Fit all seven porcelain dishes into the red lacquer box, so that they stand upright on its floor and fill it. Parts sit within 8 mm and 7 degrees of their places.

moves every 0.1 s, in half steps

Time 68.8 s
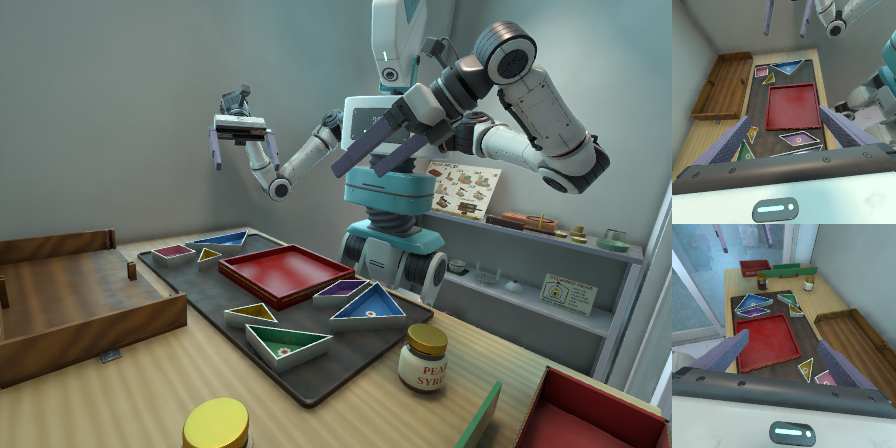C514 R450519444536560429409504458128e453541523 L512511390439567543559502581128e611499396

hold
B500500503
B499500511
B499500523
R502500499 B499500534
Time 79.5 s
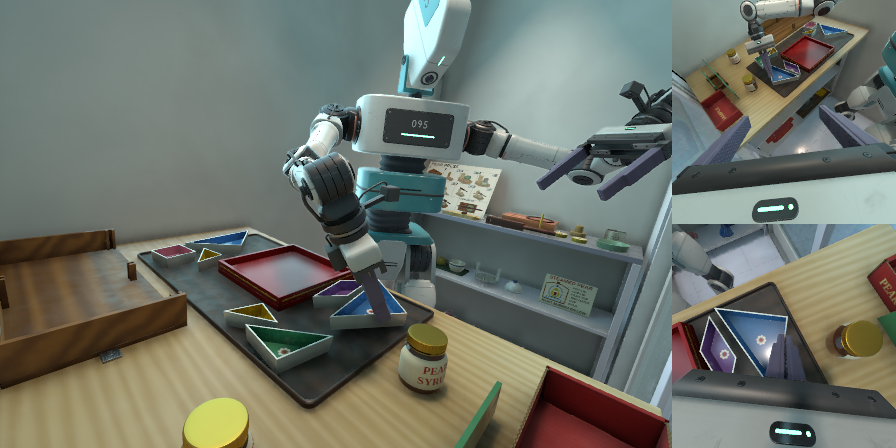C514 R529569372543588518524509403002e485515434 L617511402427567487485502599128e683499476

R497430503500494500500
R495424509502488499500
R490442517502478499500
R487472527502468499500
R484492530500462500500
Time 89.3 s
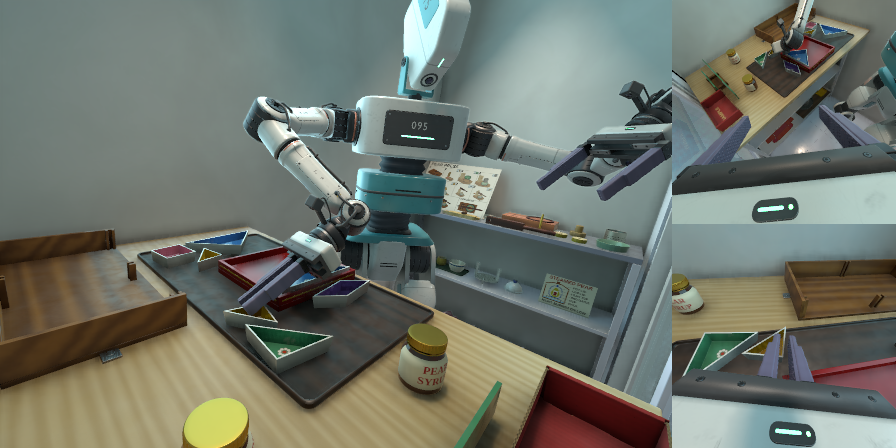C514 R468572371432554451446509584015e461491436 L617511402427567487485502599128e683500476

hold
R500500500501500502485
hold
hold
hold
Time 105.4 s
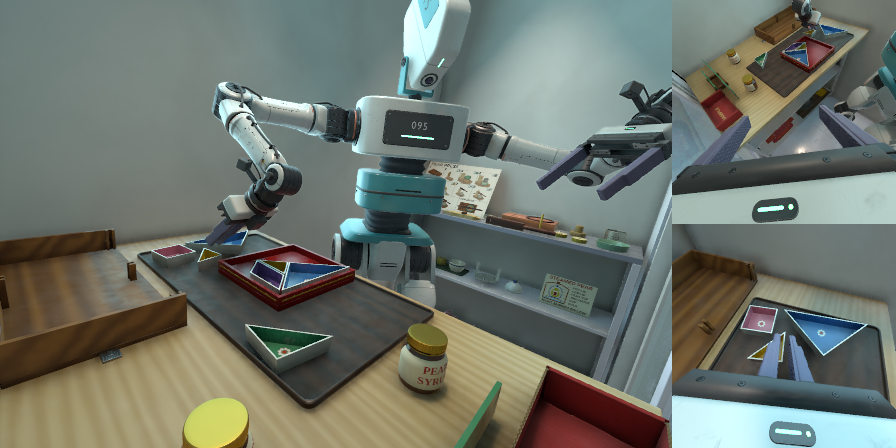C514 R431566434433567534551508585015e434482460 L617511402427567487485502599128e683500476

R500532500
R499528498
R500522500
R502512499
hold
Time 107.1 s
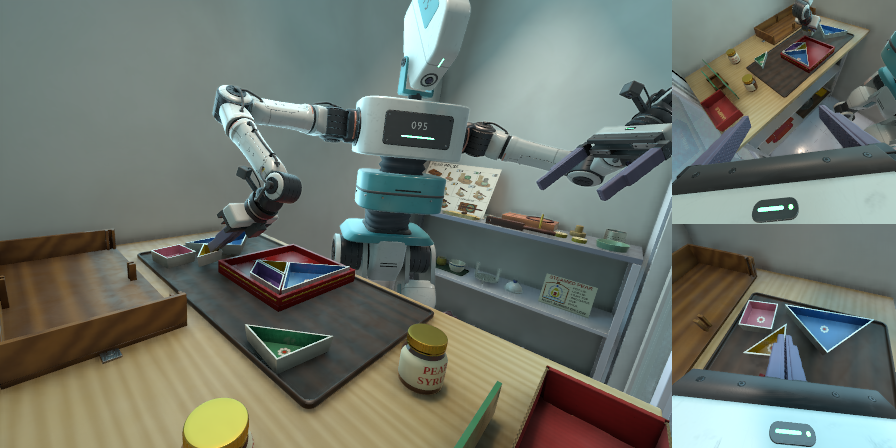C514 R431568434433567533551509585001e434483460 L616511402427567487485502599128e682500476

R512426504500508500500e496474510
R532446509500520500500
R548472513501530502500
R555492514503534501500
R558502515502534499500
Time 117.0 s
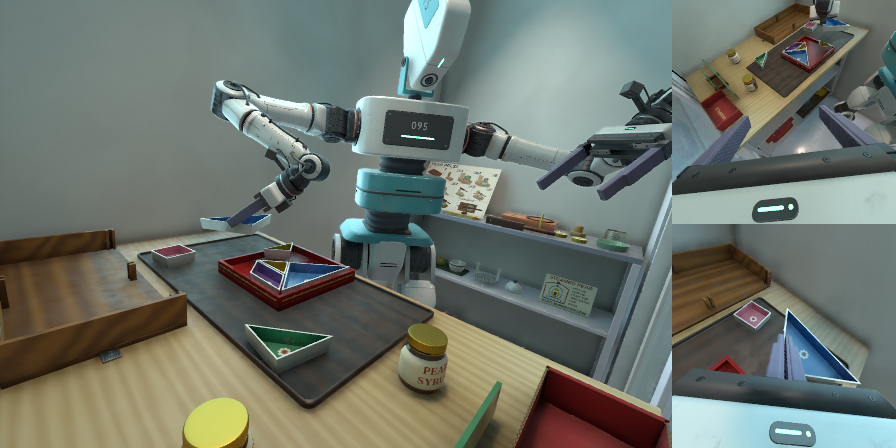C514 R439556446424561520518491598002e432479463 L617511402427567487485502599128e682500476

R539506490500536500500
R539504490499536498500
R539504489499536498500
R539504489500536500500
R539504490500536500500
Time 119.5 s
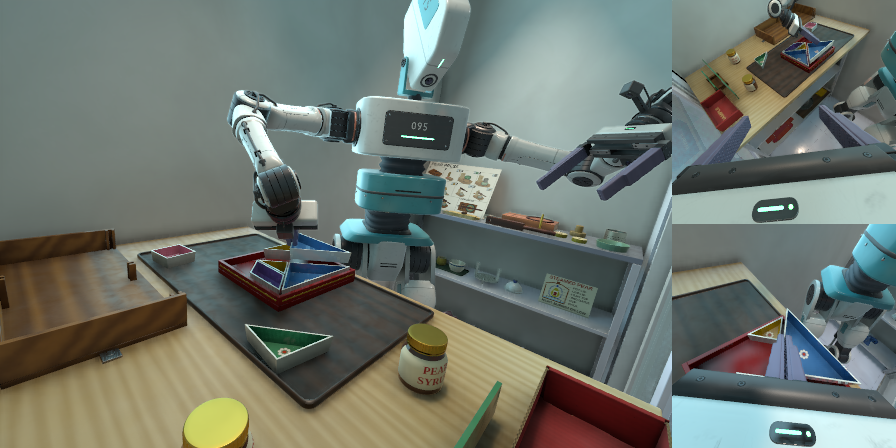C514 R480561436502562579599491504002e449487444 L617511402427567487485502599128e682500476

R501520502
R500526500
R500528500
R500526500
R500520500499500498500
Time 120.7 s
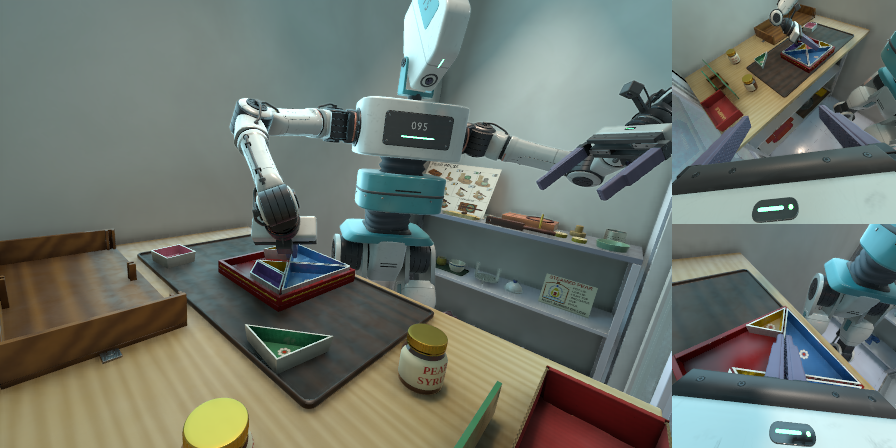C514 R480569436502562579599490504012e451492442 L617511402427567487485502599128e682500476

hold
R500500500
R500496500
R499478498
R492460497498498501500
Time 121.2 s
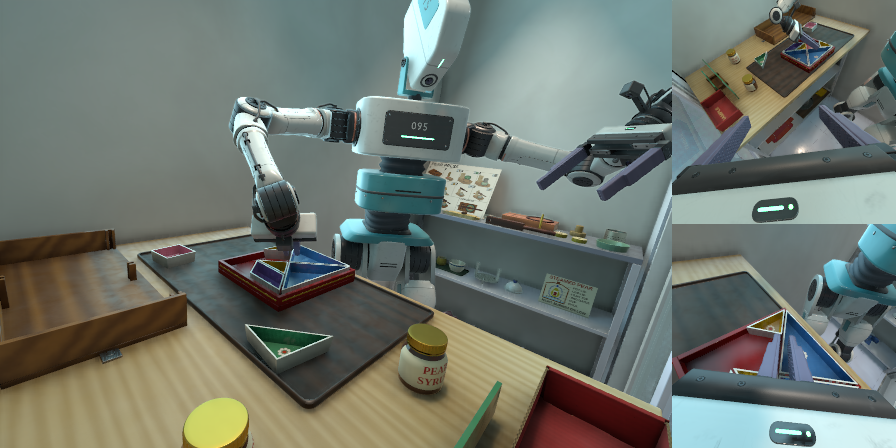C514 R480566435502562579599490504015e450491443 L617511402427567487485502599128e682500476

R464458495496488502500e488470507
R432466491496478500500
R413482488495470498500
R403498486493466499500
R401504486493466499500
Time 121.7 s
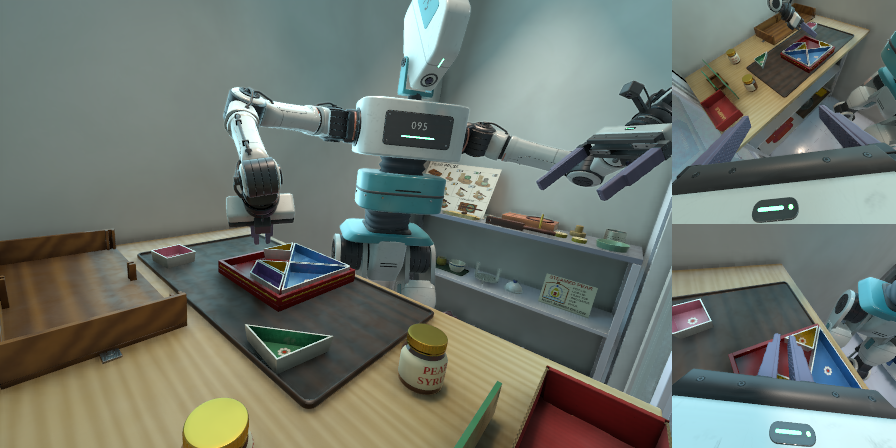C514 R459561432485566573595490529015e446485446 L617511402427567487485502599128e682500476

R401504486493466499500e483484518
R401504486493466499500
R401504484493466499500
R401504484493466499500
R403506486492466497500
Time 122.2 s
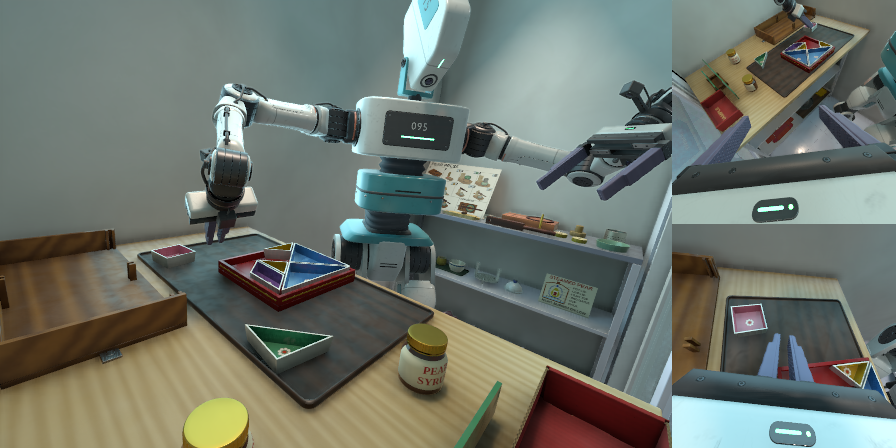C514 R431562428465571561581491558015e440483453 L617511402427567487485502599128e682501476

R403506486494466496500
R403504486494466496500e476492531
R408504486494468496500e478490531
R417504487494470496500
R435504490495476498500
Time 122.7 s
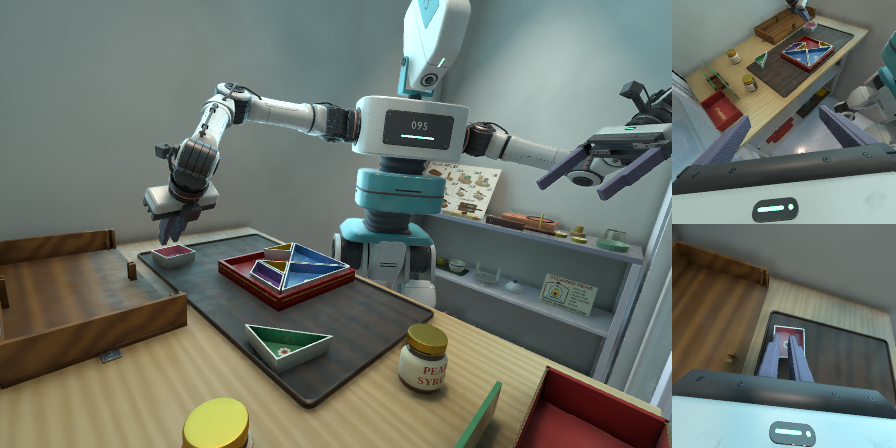C514 R409563424453576546562491578015e433482461 L617511402427567487485502599128e682500476

R456502494497484499500
R479500496
hold
R500500500
hold
R500502500
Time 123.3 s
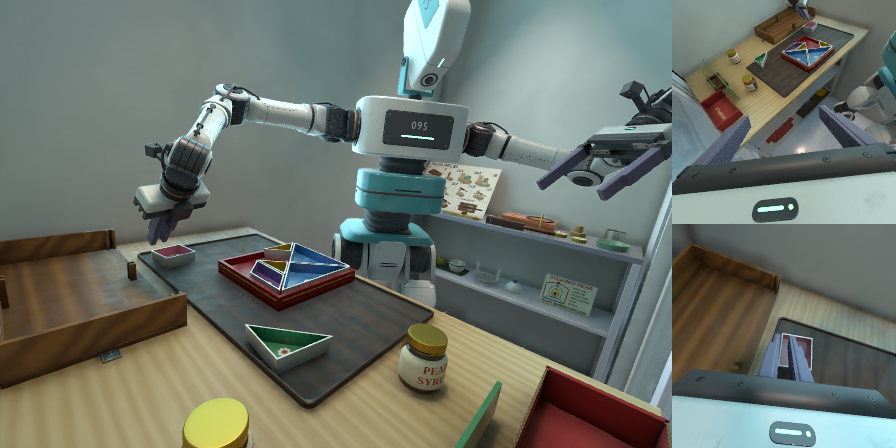C514 R403563423451576542556491582015e431482464 L617511402427567487485502599128e682500476

R500514500
R500526500
R500532500
R502532499e502518495
R502528499e499518498
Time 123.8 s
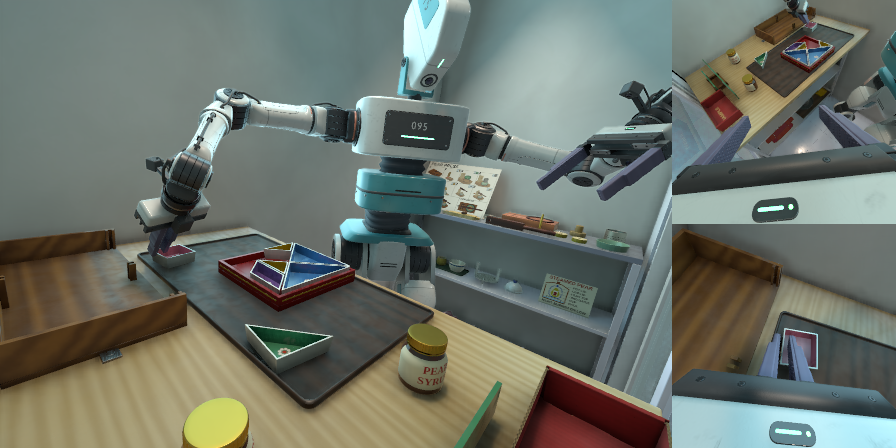C514 R403570423451576542557491582015e432485462 L617511402427567487485502599128e682500476

R500522500e502512499
R500512500e500508500 Le500498500
hold
hold
R500500500500500500485
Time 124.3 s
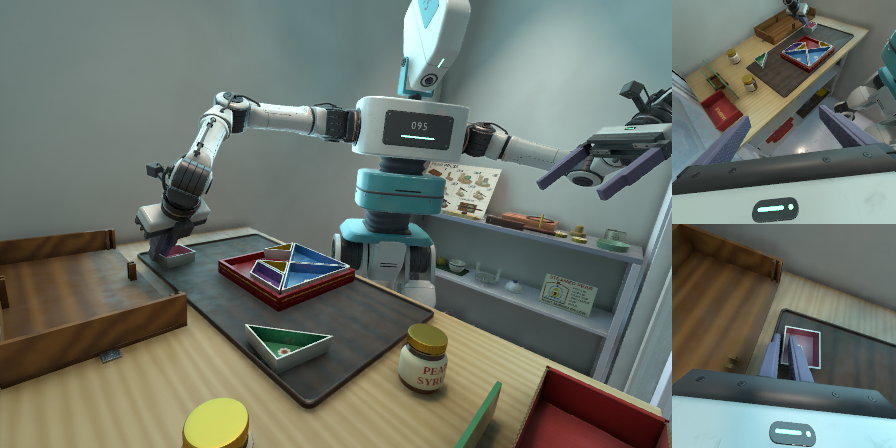C514 R403573423451576542557491582015e432487462 L617511402427567487485502599128e682500476

hold
hold
hold
hold
hold
R500478500
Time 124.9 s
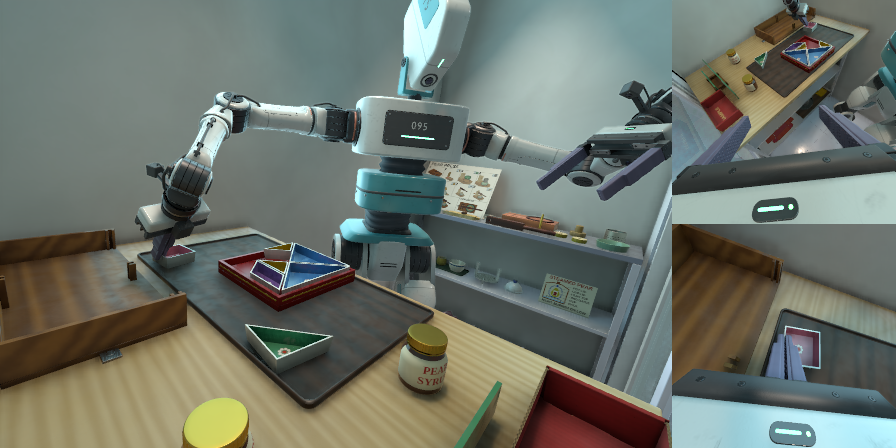C514 R403572423451576542556491582002e432487462 L617511402427567487485502599128e682500476

R502454499
R512432502500504500500
R523426504500510500500
R548448506500522500500
R570476508502534499500
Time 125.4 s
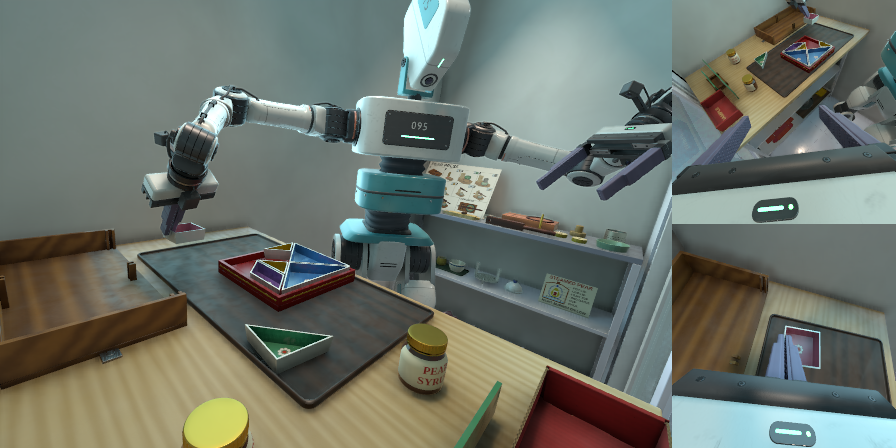C514 R411557424456577547566492575002e431483465 L617511402427567487485502599128e682500476

R579496509503536501500e521498466
R582504510502536499500e518498471
R580508510500538500500e516502476
R580508510500538500500
R582508510501536497500
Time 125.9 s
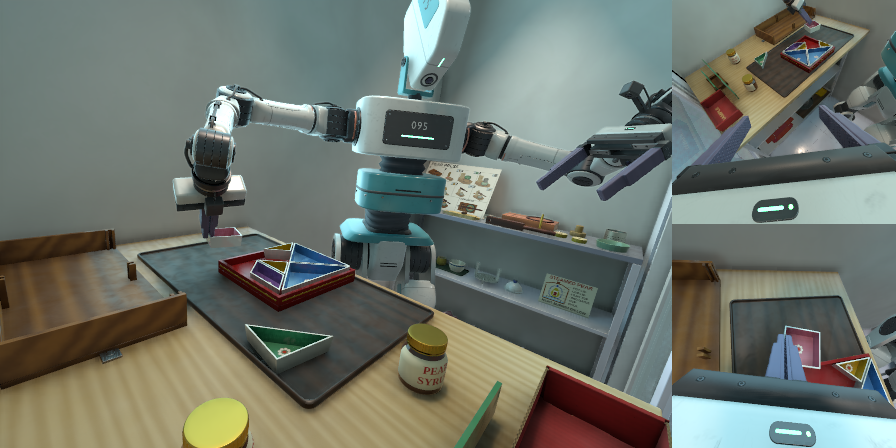C514 R433558427475576559588492547002e435483458 L616511402427567487485502599128e682500476

R582506510501536497500
R580506510500538500500
R579508509500538500500
R577508508499536498500e504502494 Le499500498
R572506507499532498500
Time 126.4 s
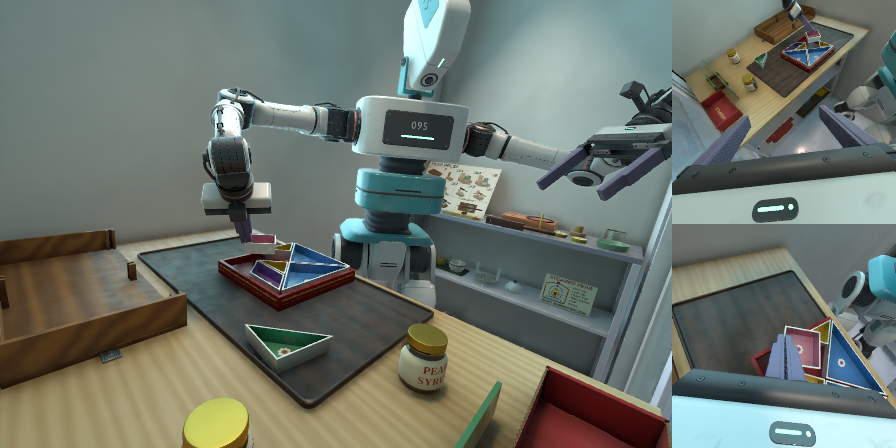C514 R455560430497576564599492515002e437485455 L617511402427567487485502599128e682500476

R554504506500524500500
R536502505500518500500
R519502503
hold
R500500500
hold
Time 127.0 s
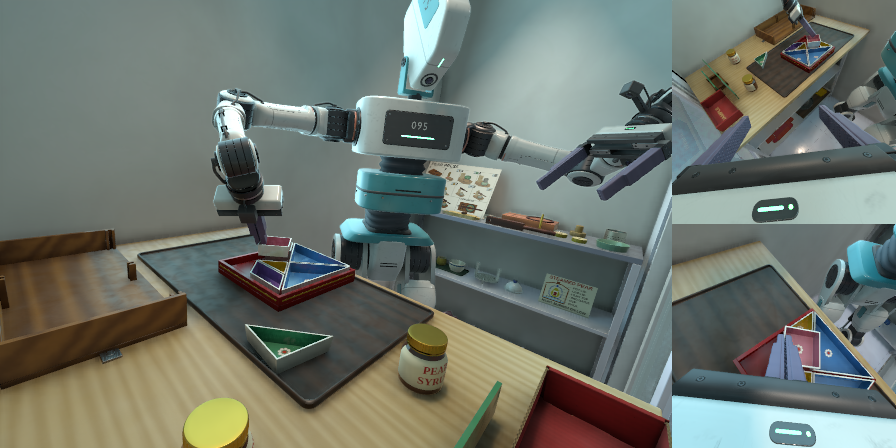C514 R462561431504577564600492504002e437486456 L617511402427567487485502599128e682500476

hold
R500504500
R500512500
R499522498
R500528500499502498500
R500528500
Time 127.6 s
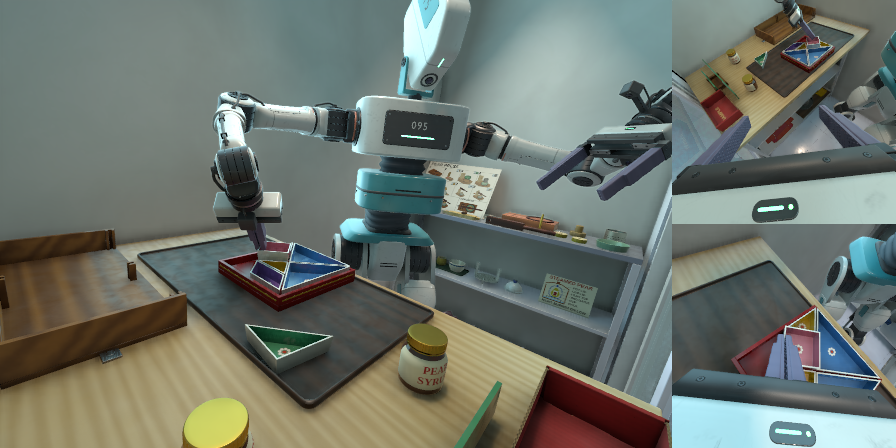C514 R462565431504577564600491504002e438487455 L617511402427567487485502599128e682500476

R500526500500500500500
R500520500
R500512500
R500506500
hold
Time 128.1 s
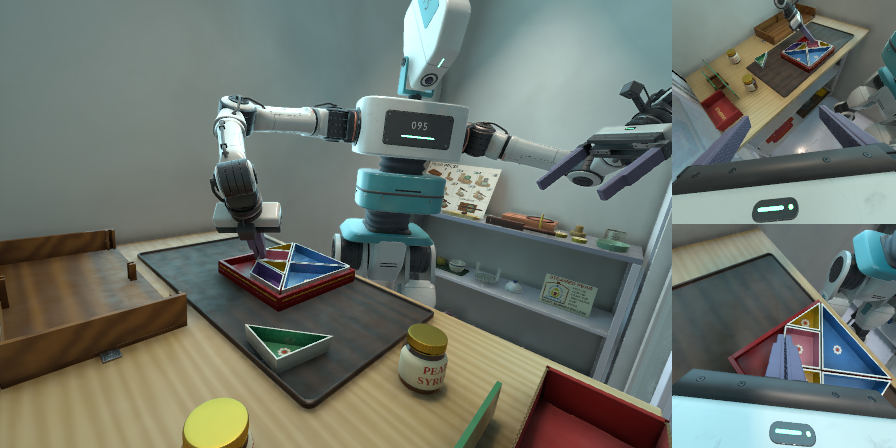C514 R462570431504576564600491504002e438489454 L617511402427567487485502599128e682500476

hold
R500500500500500500513
hold
hold
hold
hold
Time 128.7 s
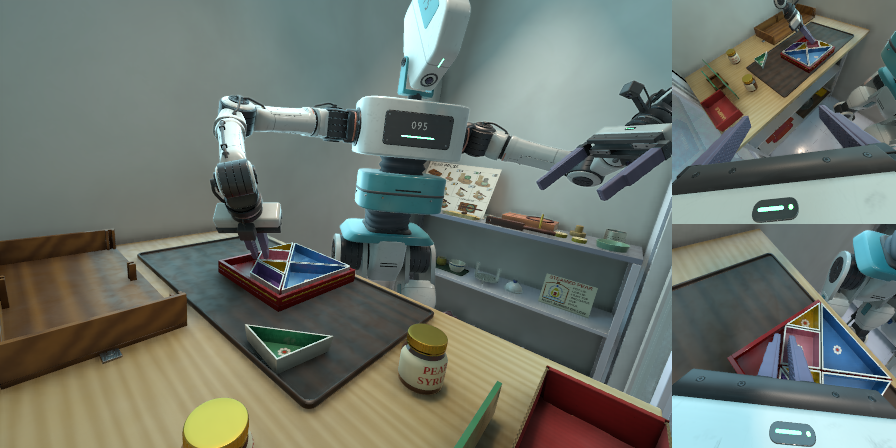C514 R462570431504576564600491504015e438489454 L617511402427567487485502599128e682500476

hold
R499488498
R501464497498500501500
R508452482492506501500
R515458457484516502500e497474503 Le500500500
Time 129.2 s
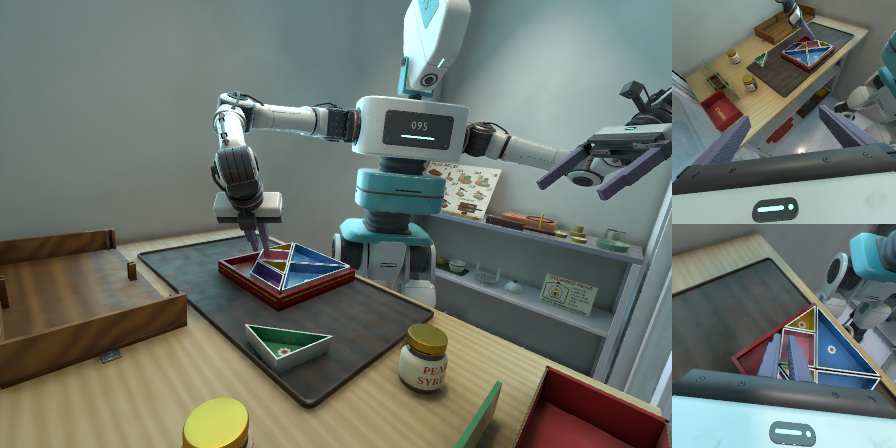C514 R462563429505578562600492503015e437487455 L617511402427567487485502599128e682500476

R522474437476522504500
R524490427473522507500
R524500426473524507500
R525504425471524508500
R525504425471524510500
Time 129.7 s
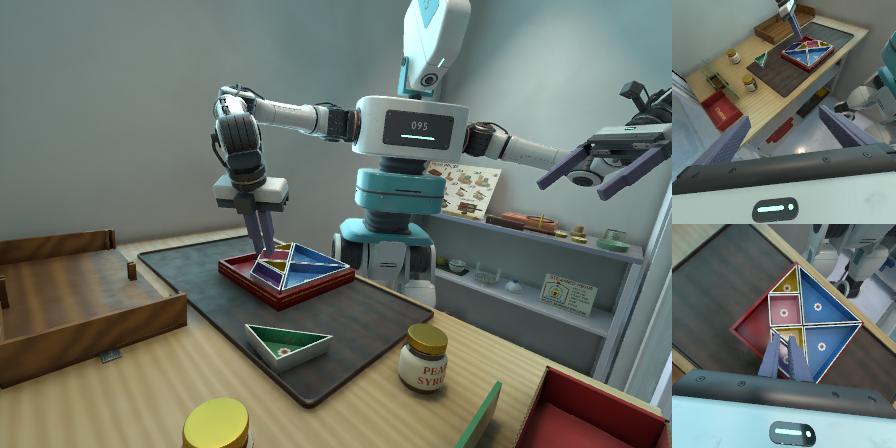C514 R469560410511592539598495482015e438483454 L617511402427567487485502599128e682500476

R527504424472524511500e512490487
R525504425473524513500e514486486
R525504425473522513500
R525504425474522515500
R526504422474524515500
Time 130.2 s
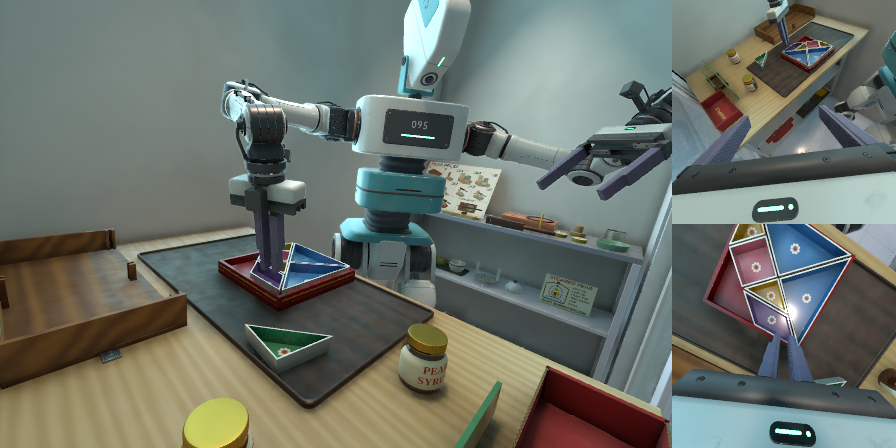C514 R476561389505599512592500461015e443481449 L616511402427567487485502599128e683500476

R526504422475524517500
R526504422475522519500e542488465
R526504422476522521500
R526500422476522521500
R526504422477522522500
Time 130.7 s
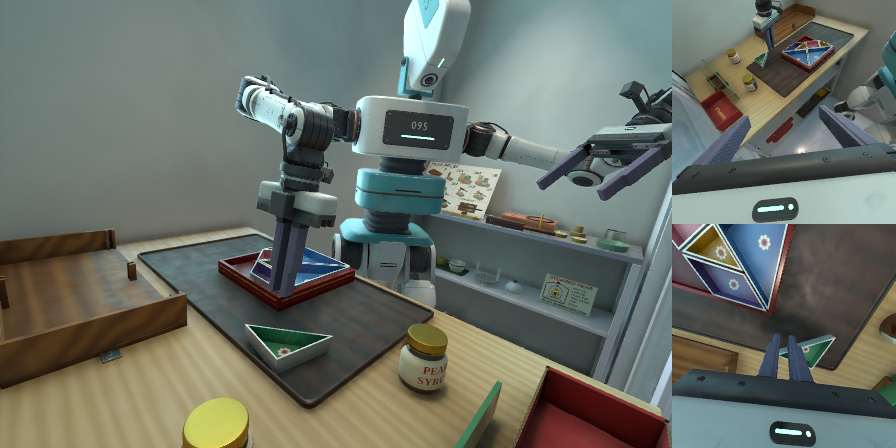C514 R484562368487599490581504441015e457480438 L617511402427567487485502599128e682500476

R525506423478522524500
R525504423479520524500
R525502425481520523500
R521502435485516521500
R515502453490512517500
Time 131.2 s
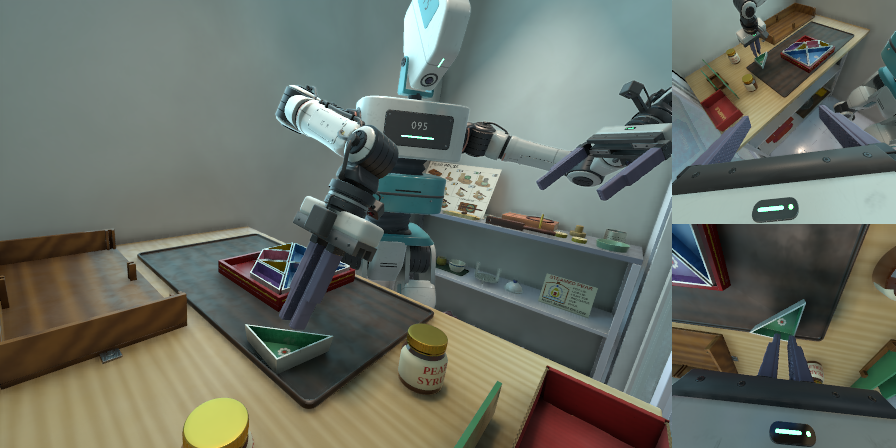C514 R491563347464591478567509426015e483485428 L617511402427567487485502599128e682500476

R508502473493506509500
R503502490495502504500
R499500498
hold
hold
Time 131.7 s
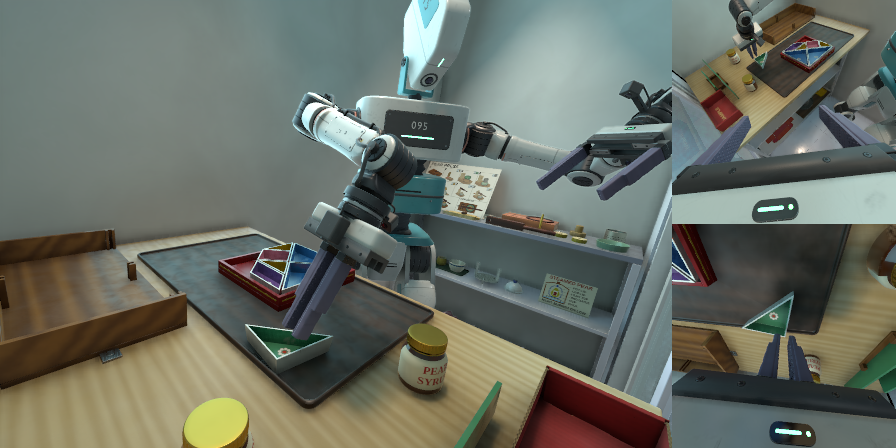C514 R493563344459588476564509424015e490487427 L617511402427567487485502599128e682500476

R500518500
R500534500
R500538500e511516500
R500530500
R503518501
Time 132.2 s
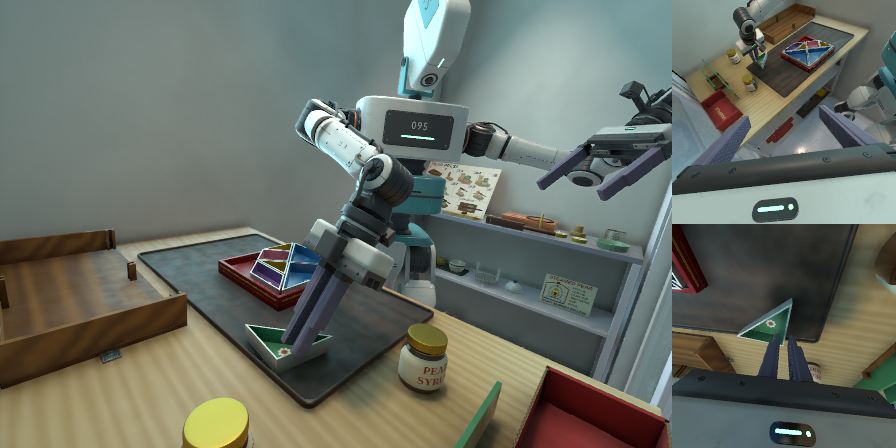C514 R493570344459588476564509424015e492491427 L617511402427567487485502599128e682500476

hold
hold
R500500500500500500485
hold
hold
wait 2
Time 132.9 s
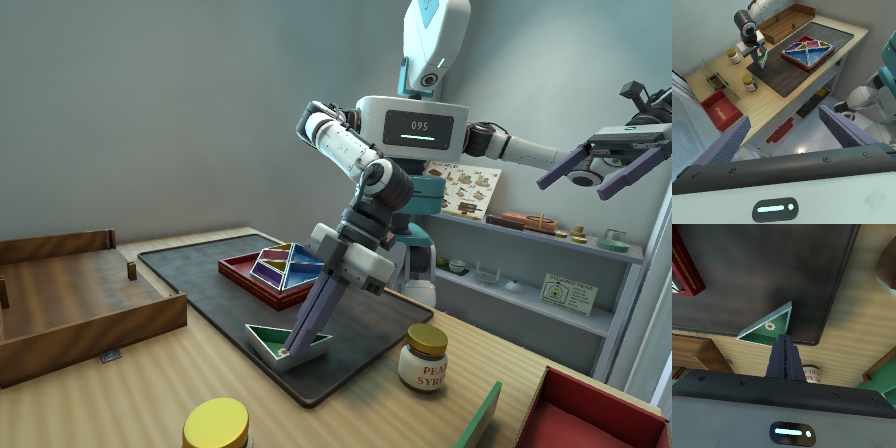C514 R493571344459588476564509424002e492491427 L617511402427567487485502599128e682500476

hold
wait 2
R499478498
R498454501
R494434507500504500500
R490428517500510500500
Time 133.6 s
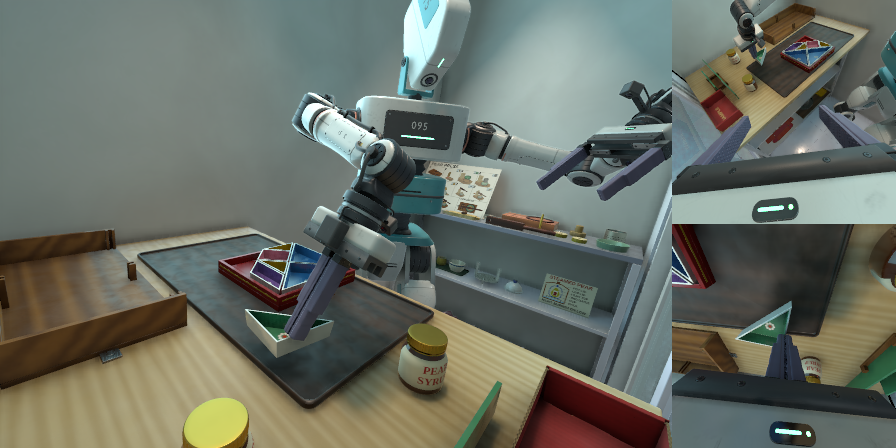C514 R492563344459588476563509423002e489486427 L617511402427567487485502599128e682500476

R478444535502520499500
R468472554502530499500e464468506
R462492561501536502500
R463502563503536501500
R463504563502536499500
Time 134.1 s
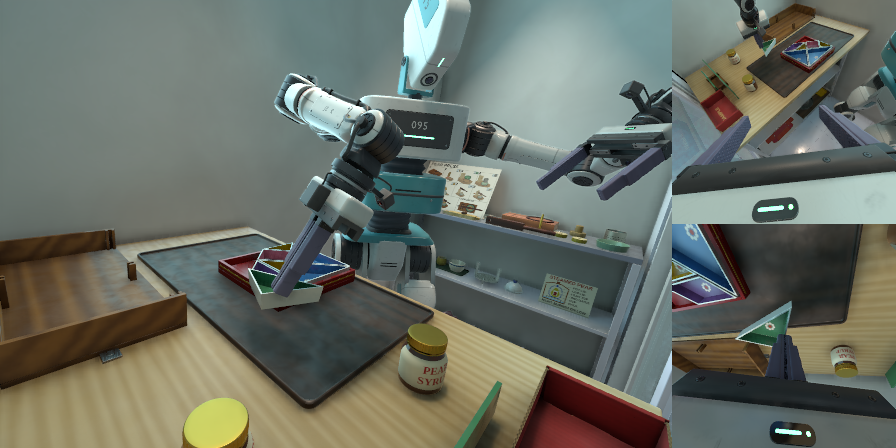C514 R484555358454588488540509409002e478478429 L617511402427567487485502599128e682500476

R462504561500536500500
R462504561500536500500
R465506562502536499500e465494514
R465504562502536499500e464492517
R462504561503534501500e464496517
